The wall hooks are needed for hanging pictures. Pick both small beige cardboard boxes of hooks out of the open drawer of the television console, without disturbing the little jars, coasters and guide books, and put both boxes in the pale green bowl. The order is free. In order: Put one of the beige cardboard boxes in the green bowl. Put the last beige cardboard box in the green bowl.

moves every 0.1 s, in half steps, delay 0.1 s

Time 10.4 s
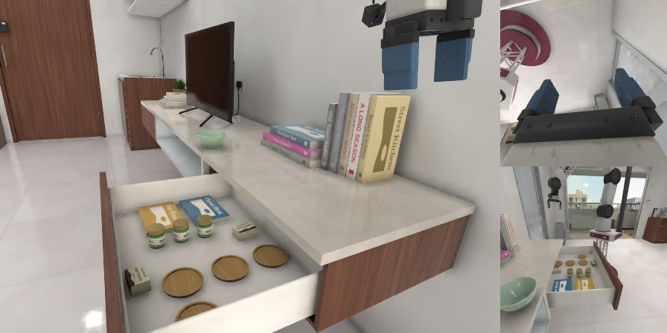C519 R557503347516599495587488547094e471349263

hold
R495506503504502499500
R486514510509504497500
R475524516513506496500
R466532523519508493496
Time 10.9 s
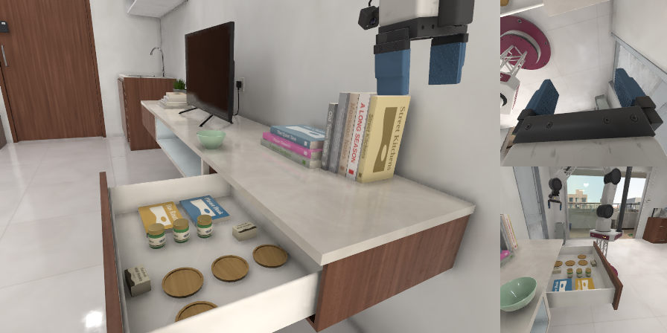C519 R554506348518598500588484544094e470350263

R457540528524512492500
R450548533526514492494
R448550536527516494500
R445554538527518494495
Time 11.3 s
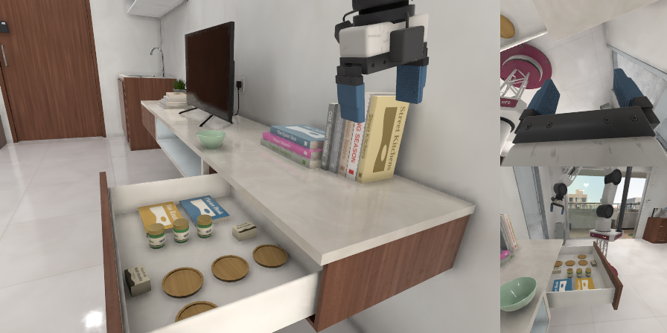C519 R545516355524596515591472531088e469352264

R445552538525518496500
R447550538523518498500
R452550537521518497500
R454548537519518497500e486550500
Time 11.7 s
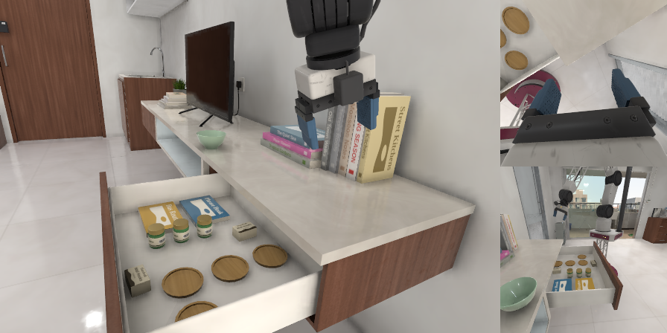C519 R534527363530592527593466513085e467359266

R451546539516520499496e486554500
R449550540516522501500e484562497
R446552544516522501500e482568497
R446554546516524501500e484574497
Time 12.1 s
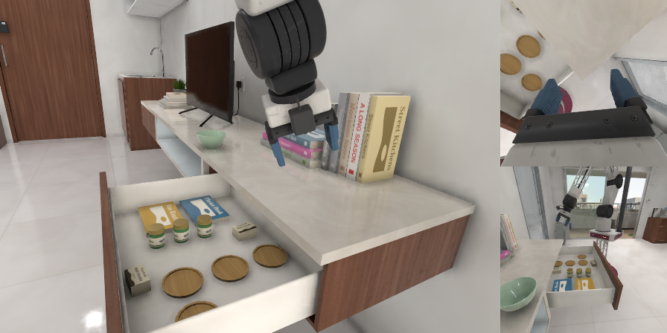C519 R523537372535588532594465495081e464372266

R446554546516526501496e483580493
R448556546514526502500e483586493
R448554546514524502500e485586495
R446554546514524502500e489576508
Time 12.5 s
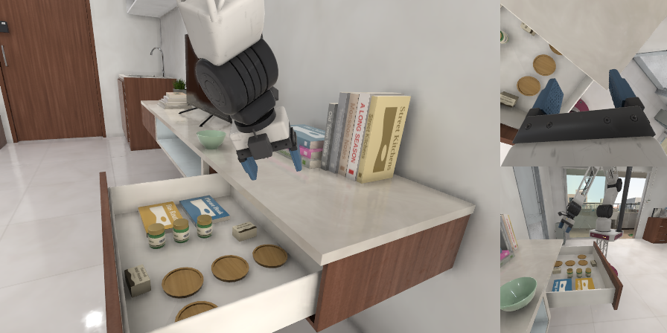C519 R512549381540585534591468474077e460389266

R446554546514526502495e495556532
R448556546514526502500e499540555
R448556546516524503500e499534567
R450554549516524503500e496530572
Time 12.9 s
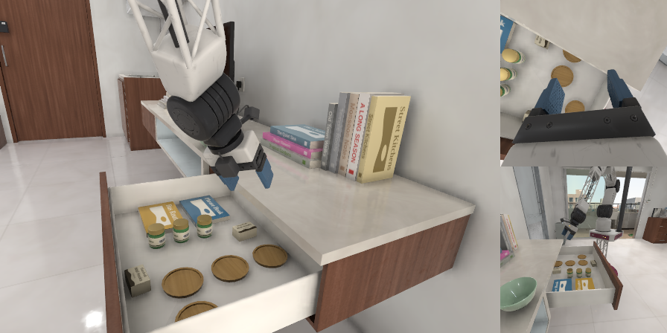C519 R500560391545582534585473454072e460399276

R452556547516524503496e495530580
R458558550516524503500e493532584
R460558550518524503500e491546571
R465560551518522503500e489552567
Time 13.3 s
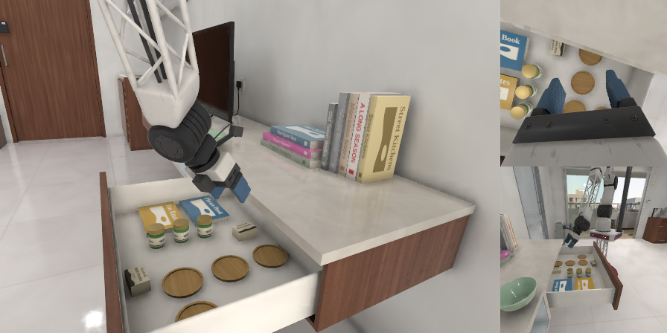C519 R491573402550579535575481436068e458406293

R471562552518522501495e490552573
R483564554518522501500e493562568
R495566558518522501500e495576554
R511566560518520501500e501582547
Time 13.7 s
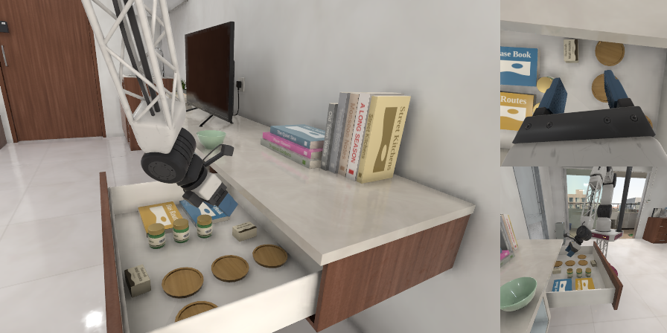C519 R487586413555575536563491423063e456419307

R519566558518516501500e506576552
R525560549514512502500e510562552
R528554537508506501497e515550547
R528540527504502501500e515528543
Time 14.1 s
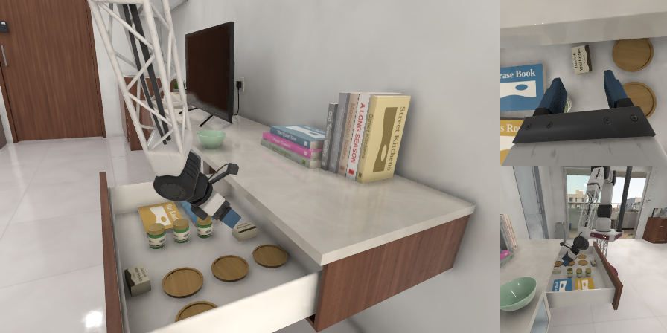C519 R491600424558572538555499417063e458433319

R521528518502500502500e514510541
R511514508e508500526
hold
hold
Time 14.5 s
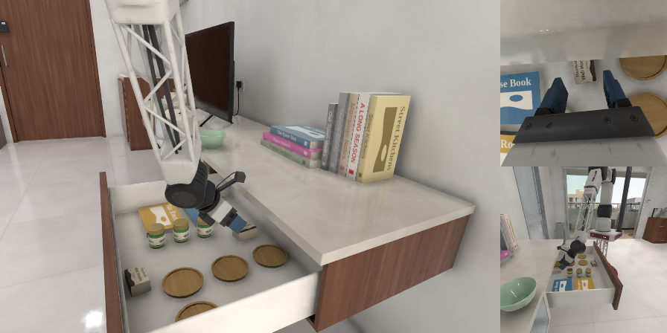C519 R494603426557573538555500417060e460434324

hold
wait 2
R511510506498500502500e509500522
R524522512e517502543
R530530515497500504500e522506554
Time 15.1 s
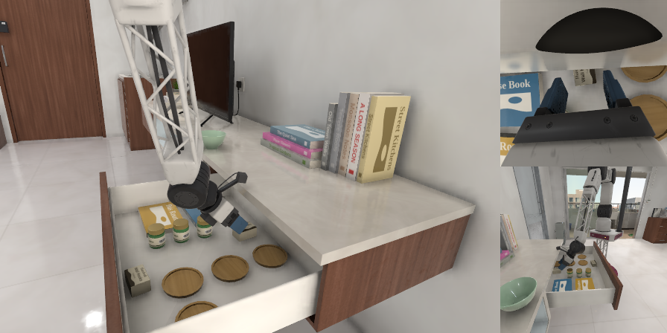C519 R497605428556573538555500417060e461434329

R530532515e522510550
R526526516500500502500e518512537
R518518511500500502470e513512520
R509510506e507508507
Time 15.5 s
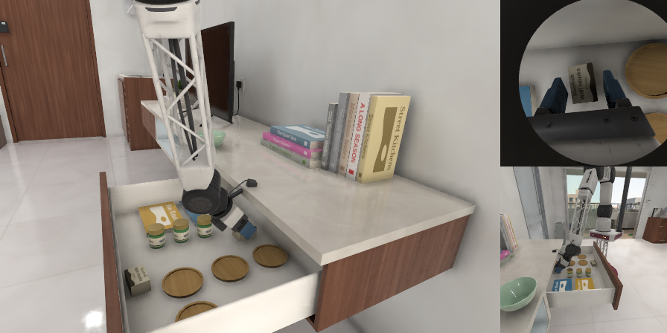C519 R502611430555575537555500417060e465437337

Re502504502
R500500502
hold
hold
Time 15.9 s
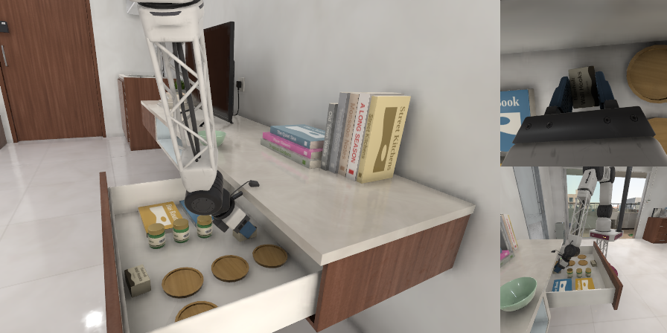C519 R502611431555575537555500417039e465437337

R500500500
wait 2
R493490495
R485476490
R473462481500502498500
R461452476503502496500
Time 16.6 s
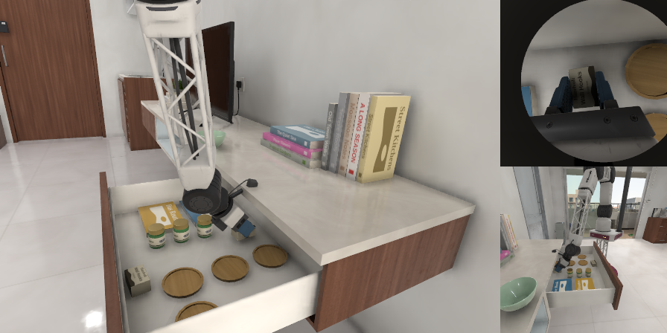C519 R500608430555575537555500417039e463433334

R452440468503502496500
R445428463501500496500
R444420461
R445416465
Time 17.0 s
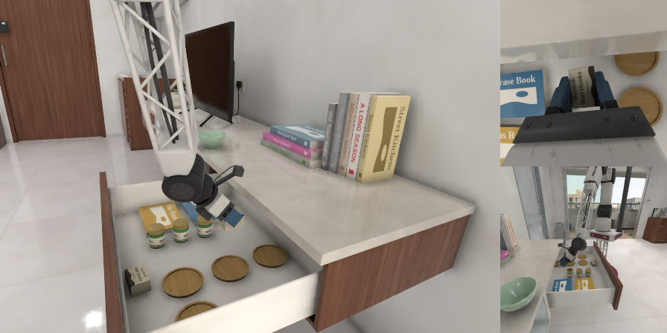C519 R489594422557573538555500417039e457421323

R450416484492492499500
R454418509486482500500e482422489
R462424536480474499500
R471436556476470498500
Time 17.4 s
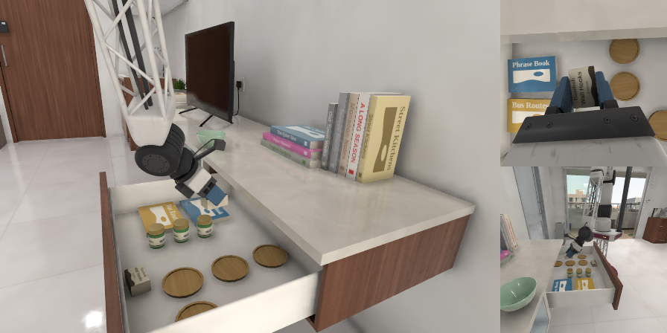C519 R479577420554575538562495422039e453405319

R479446568476466500500
R482452572476464500500
R486456575478462498500
R488460577478462498500
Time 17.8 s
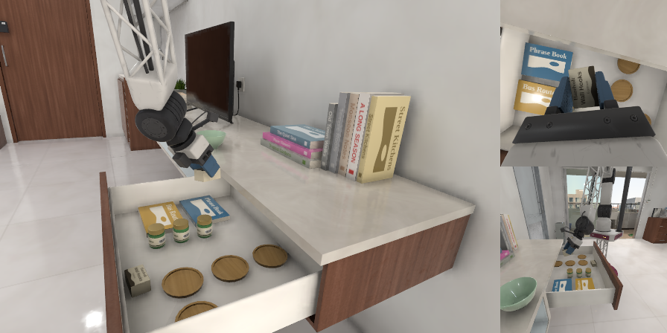C519 R474565435546581537580482442039e453395328

R490460577480462499500
R490462575480460499500
R492464574482460499500
R493468572484460501500
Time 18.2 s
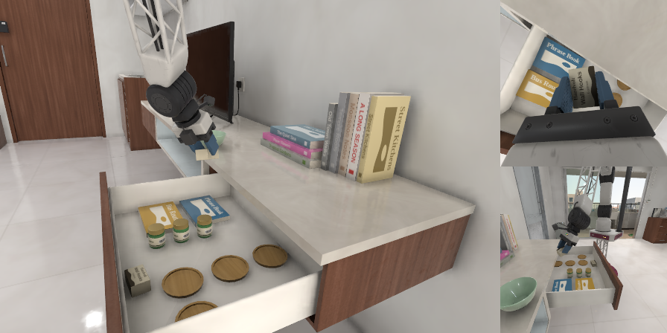C519 R472557451536586536592474471039e454388340

R493472570484458499500
R493474566486458500500
R496478560488458500500
R499478557488460500500
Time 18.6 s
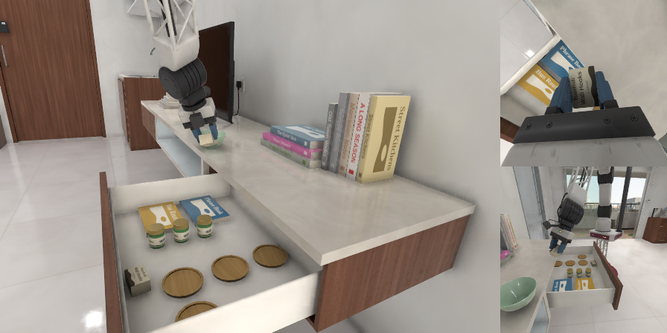C519 R470551465525590536596472503039e456384349

R497482554490460498500
R498482552492460499500
R498486548492460501500
R500486549492460501500
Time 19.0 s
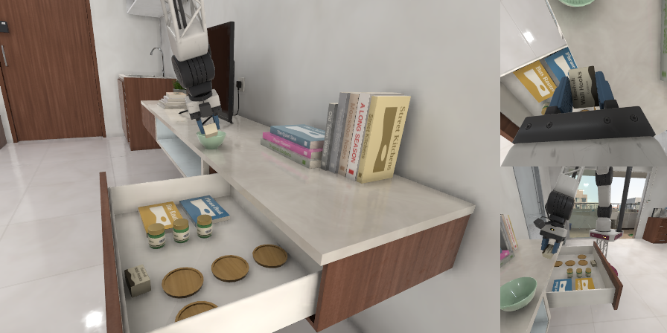C519 R470547476515592535591473532039e458384355

R502488549494458499500
R502488551496456499500
R502488551496454501500
R502488551498452502500
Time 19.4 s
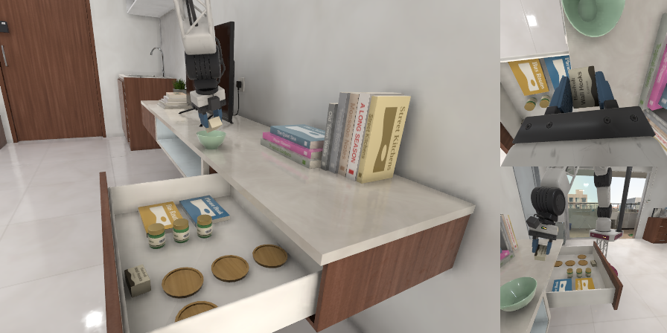C519 R470544487504594534576475560039e461387360

R502488551500450500500
R502492551500450500500
R504492549502450500500
R507492548504450503500
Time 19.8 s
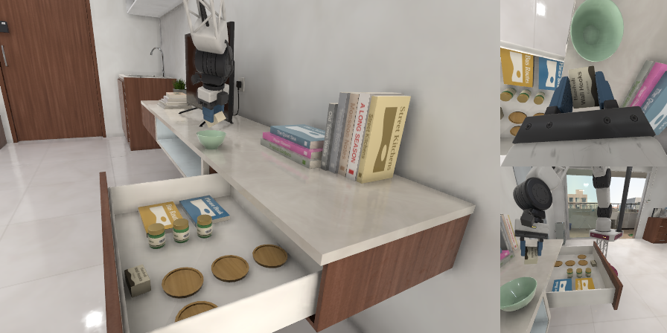C519 R470542498492594532550476583039e465392366

R505494545506452503500
R504494541506458501500
R504496535506464501500
R504498525504472501500
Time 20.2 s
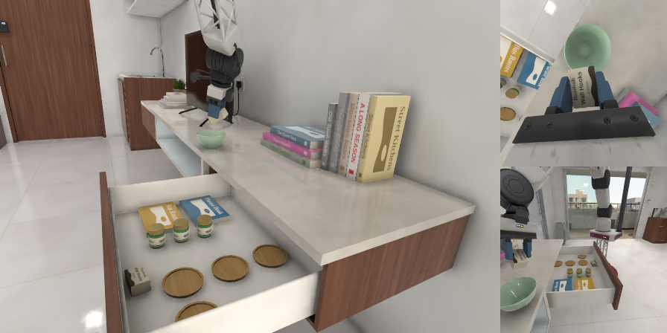C519 R471541507480593531521473594039e468398370

R503498519504480501500
R500500510504488501500
R501500504
hold
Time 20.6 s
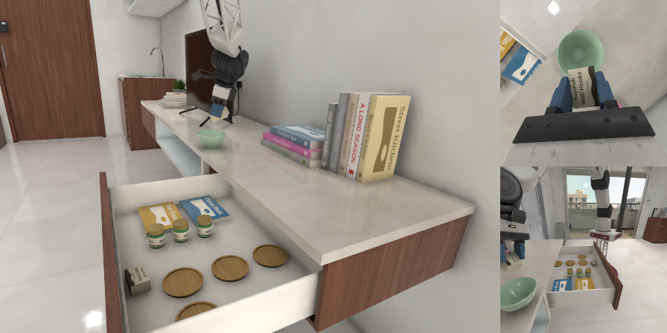C519 R471541511476592530508471595039e469400372

hold
R498502500498500500500
R495508503494500499500
R493516507490498498500
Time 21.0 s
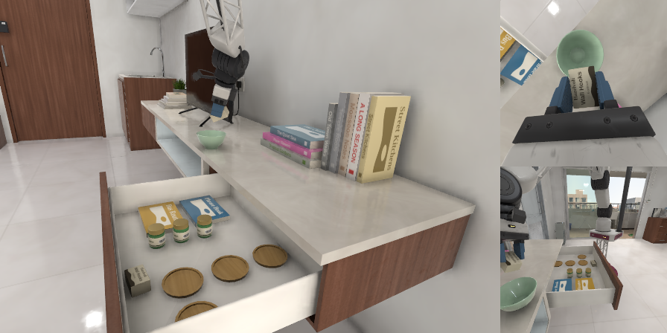C519 R471541511476592530508472596039e469401373

R491522509488498500500
R488524512484498499500
R486532514480498499500
R484536514480498499500
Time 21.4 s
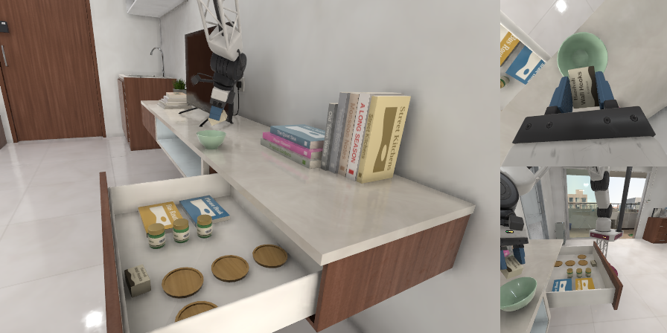C519 R469546513476595519507482598039e467407378

R484540514480498499500
R486542514482498499500
R488546510486498500500
R491546507490498500500
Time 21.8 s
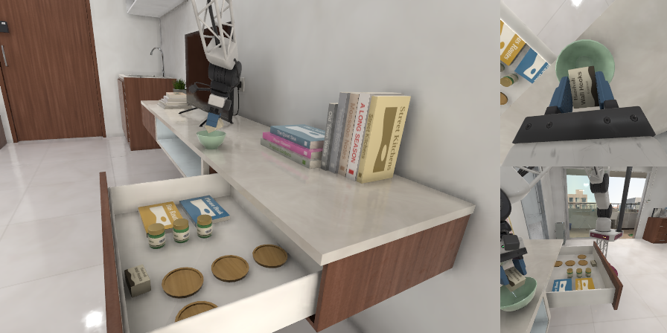C519 R466555516477597505505496600039e466418386

R495544505494500499500
R498540502
R500530500500500500500
R500522500500500500510
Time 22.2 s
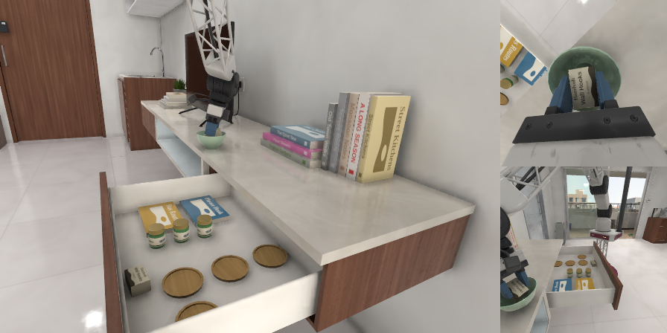C519 R465563516477597501505500600039e466424390

R500512500500500500507
R500506500
hold
hold
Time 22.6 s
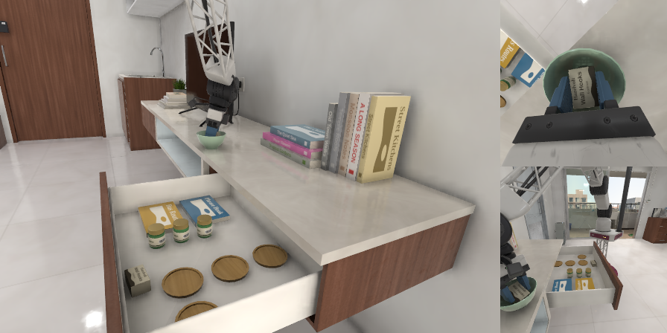C519 R465566517477597501505500600039e466425390

hold
hold
hold
hold
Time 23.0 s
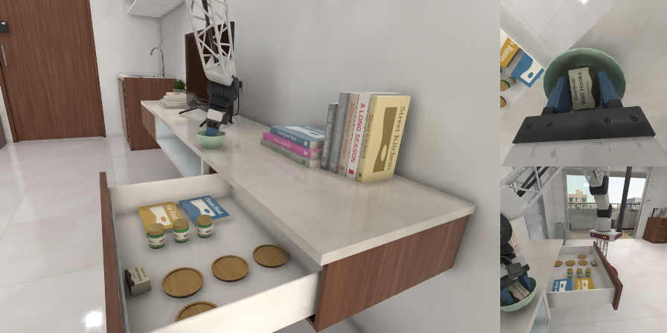C519 R465566516477597501505500600046e466425390

hold
R500480500
R500458500
R499440494505500497500
R499438482509500493503
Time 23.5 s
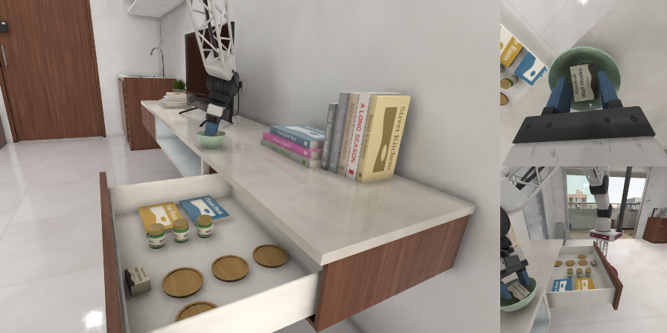C519 R465559516478598502505499600046e465420387

R497446465518502489500
R498468451525504484504
R495482442527504482500
R494486436527502482503
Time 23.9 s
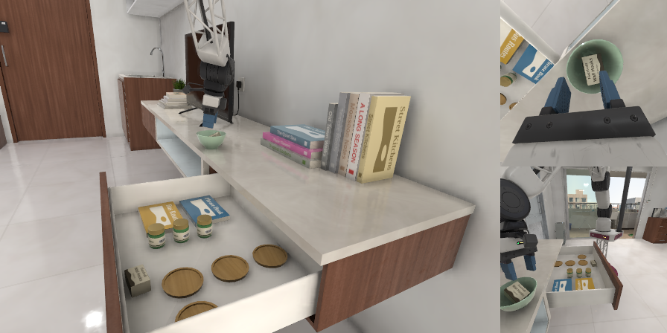C519 R464550507488597519506481598050e462404375

R492496422521498483500
R491508407514494486504e486440449
R488518401508492491500
R488528397501490494503
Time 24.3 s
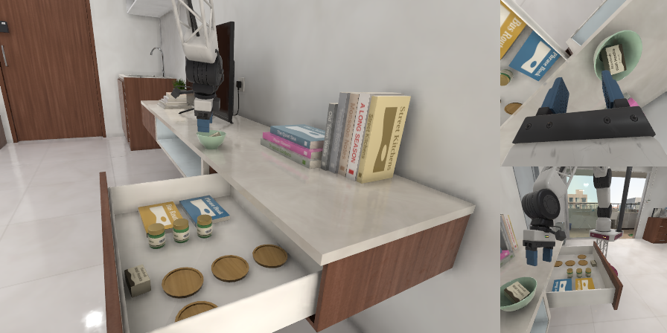C519 R462552488497595531500469595057e459391364

R488532397494488497500
R488536399490488500503
R488538401488488502500
R488540401488486502503
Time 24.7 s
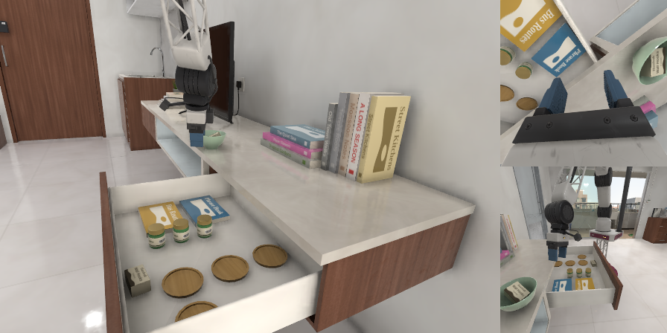C519 R460559466495597525491474596063e459387358

R488542401486486502500
R487540403485486504503
R488540401485484506500
R487540403487484506503
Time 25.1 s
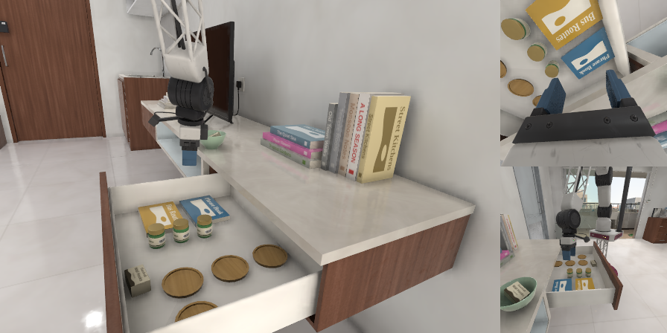C519 R457568445490598515481484597069e459386355

R487540403487486504500
R488540401487486504503
R488540401487486504500e500500500
R486542400489486506503
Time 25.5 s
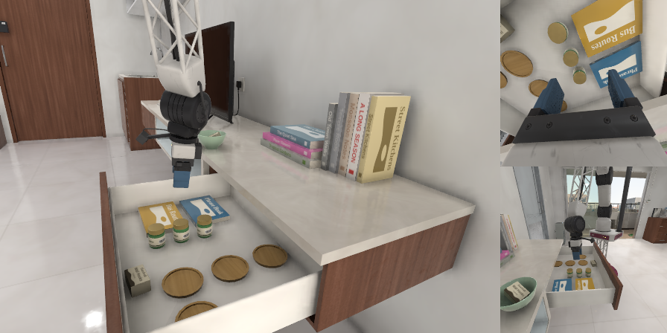C519 R455576424486599505471491595075e459386353

R486542400489486506500
R488540401489486504503
R488540401491486505500
R488540401493486505503
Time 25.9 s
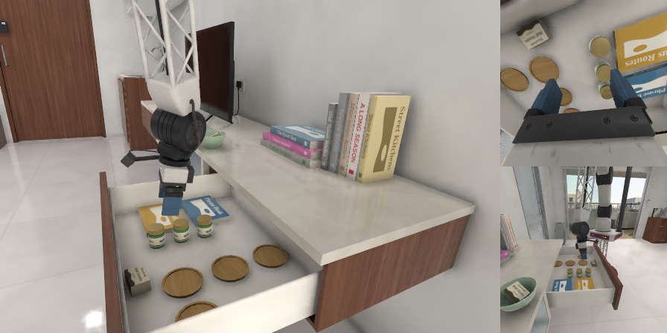C519 R452585402483598496462497592081e459388353

R489542403493488503500
R488542409493488503500e497520508
R487548429496492501500
R487552453496494499500
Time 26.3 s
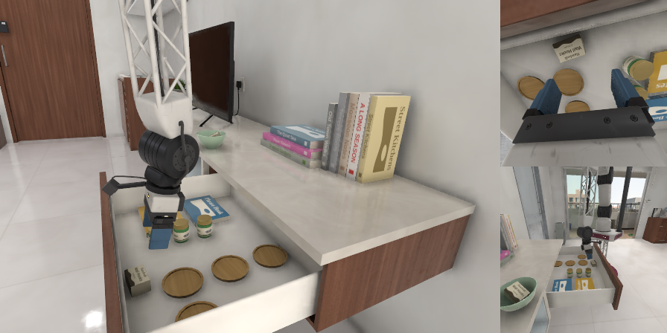C519 R450595384481598491454500589084e458393354

R490546476
R494534489
R497518495
hold
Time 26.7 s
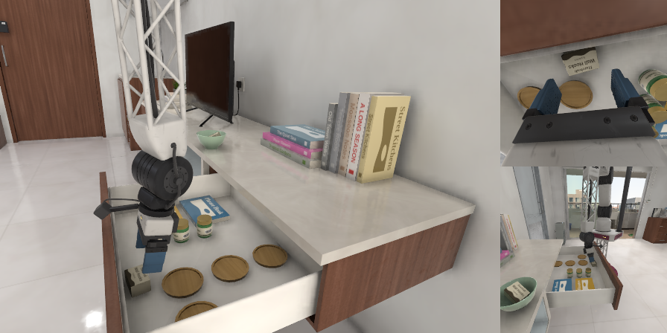C519 R448602380482598489453501588084e457399358

hold
hold
R498516498498500500500
R495532493
R493544491498500500500
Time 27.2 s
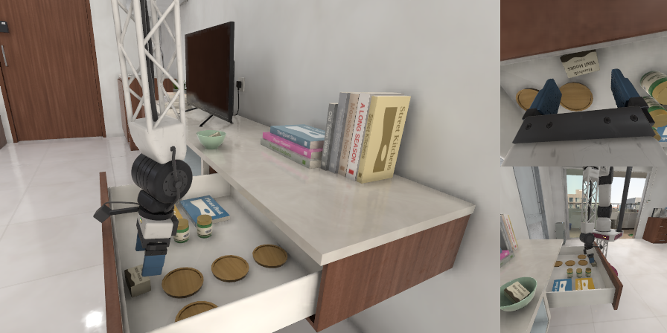C519 R448605380482598488453502588084e456402360

R491546492498500498500
R493540495498500498500
R495528495e495528503
R498514498e499514494
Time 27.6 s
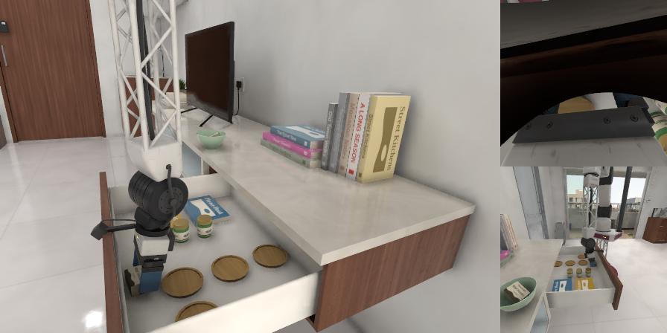C519 R446614378483598487453503588084e455410363

R500504500e499504496
hold
R500500500500500500467
hold
R500502500
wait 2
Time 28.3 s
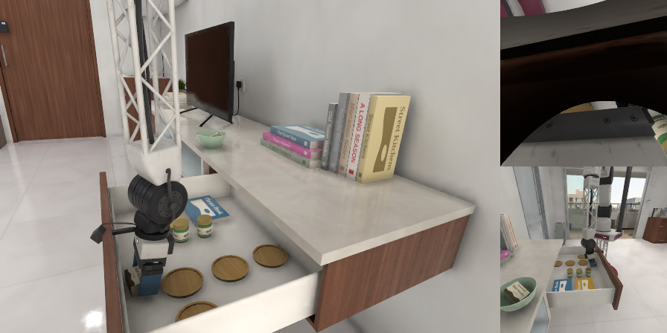C519 R446614378483598487453503588081e455411363

hold
hold
hold
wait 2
R504486503
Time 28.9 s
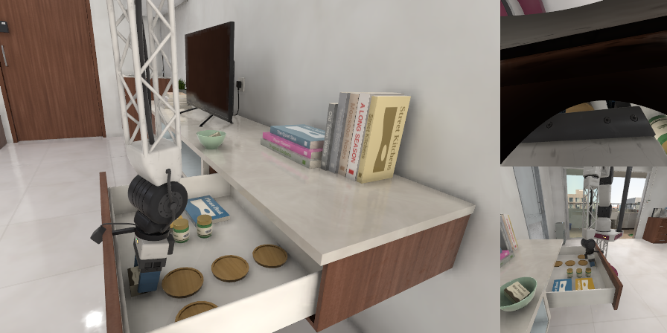C519 R446614378483598487453503588059e455411363

R509470506
R513450508502500500500
R515436508
R516426527504502501500
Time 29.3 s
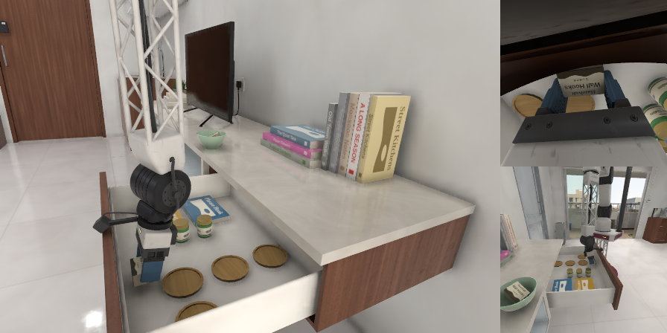C519 R449605380483598489453502588059e457402358

R517424543508502499500
R521432560511502498500
R525442571511502496500
R526448575511504496500
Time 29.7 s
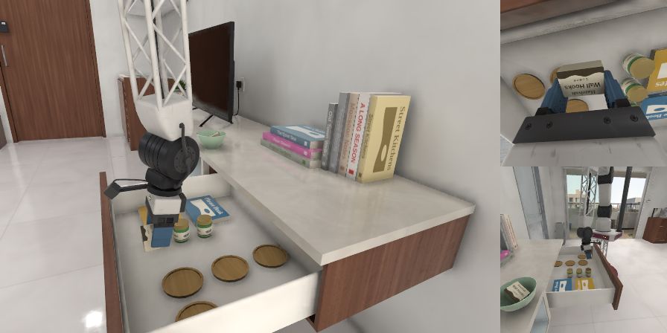C519 R453590392484599496455497589059e459391350

R528446577513506494500e508466487
R529446582515508492500
R531448584517510493500
R532448590517512493500
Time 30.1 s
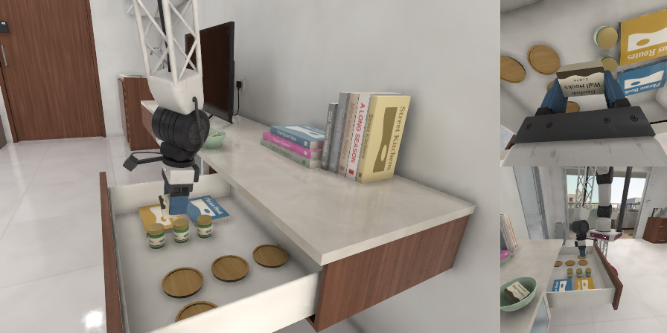C519 R459579409489599507459489591059e461384347

R533448594518514491500
R533450596518516491500
R533454598518516491500
R534456601518516491500
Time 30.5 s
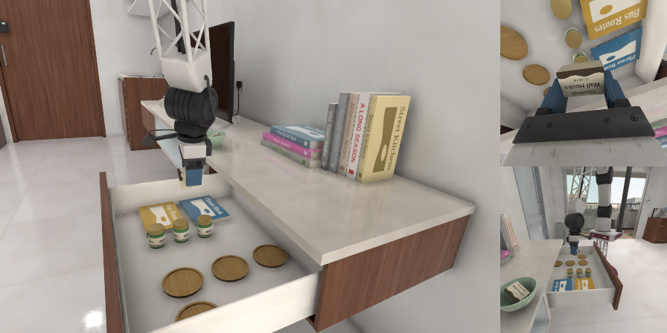C519 R466568430496598520469479593059e462381347

R534460601517516493500
R534460601517518493500
R532462602515518492500
R526464603515518494500
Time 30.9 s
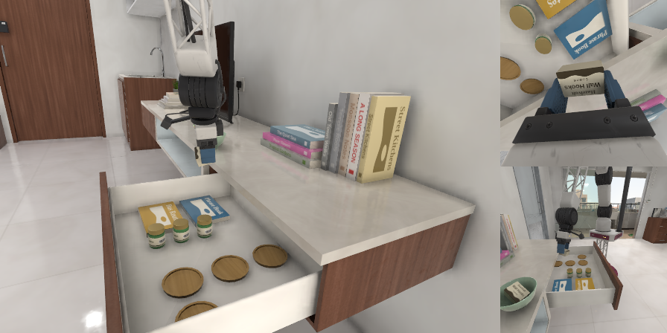C519 R473560452505595532479470593059e463382350

R520464604513518494500
R510464603511518496500
R500464599507518495500
R491468594505518495500
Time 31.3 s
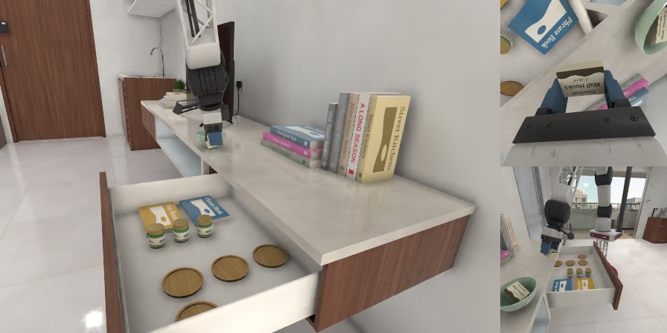C519 R475552473513592537490464593059e462386354

R484468589503516496500
R479472582501516496500
R474476575499516496500
R471476568496514497500
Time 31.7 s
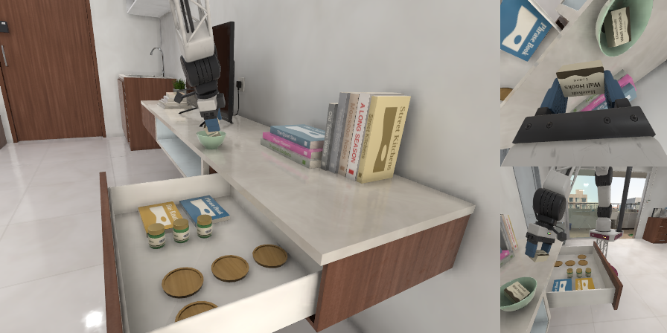C519 R471546491520591536501463593059e458392361

R468480562496512497500
R465482557496512497500
R465484551496512497500
R469484544496510499500
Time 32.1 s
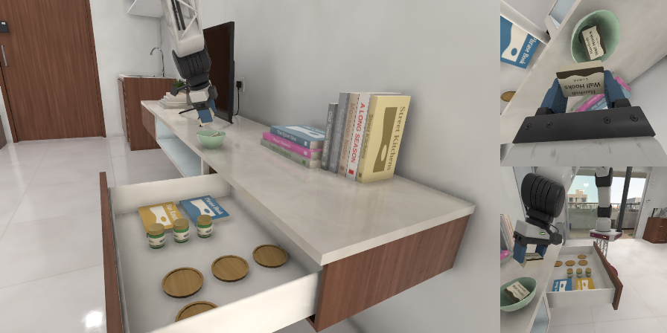C519 R464542504525592531509466594059e453397367

R474488536496506499500
R483490528498504500500
R489494518498504498500
R492496509
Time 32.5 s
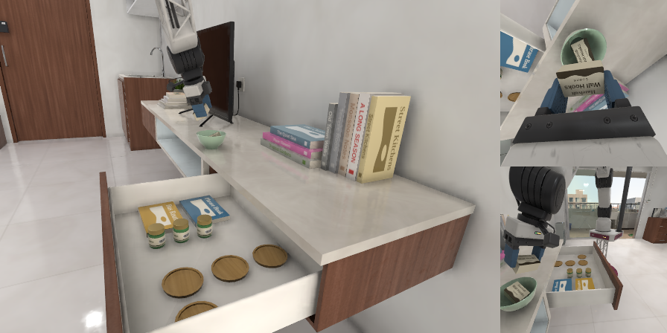C519 R460540510527592528512468594059e450400370

R496500501500500500500
R500502500
hold
R500500500498500500500
